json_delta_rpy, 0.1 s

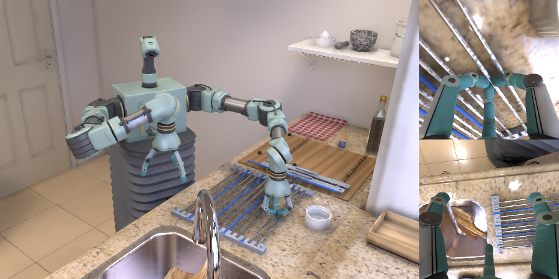R 428 -108 439, -1 0 -100, 22 97 0, 142, tips 0 -82 147, 71 41 147, -71 41 147. L 624 238 263, 4 3 -100, 91 41 5, 4, tips 0 14 132, 7 -4 133, -7 -4 133. Base. Camera 1557 -613 1128, -78 47 -42, 50 86 2

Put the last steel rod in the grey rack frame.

{"left": {"position": {"x": 0.4, "y": -0.1, "z": -0.3}, "grip": 0.00}}
